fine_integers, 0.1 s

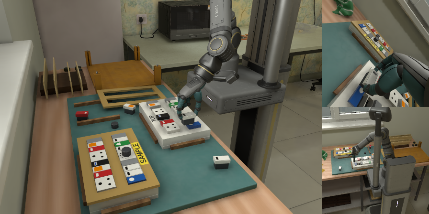R 353 290 915, 0 0 -100, 100 5 1, 24, tips 12 13 105, 12 63 105, 5 37 53. Base. Camera 681 949 1321, -30 -83 -46, -94 34 0
35257,28975,91492,21644,22760,99,2445,1225,1326,10451,1222,6345,10526,511,3717,5310,0,0,0

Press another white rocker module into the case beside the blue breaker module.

32649,25859,90797,22054,22318,36,932,1371,2891,10145,1403,4807,10235,511,3683,5329,3,-8,0
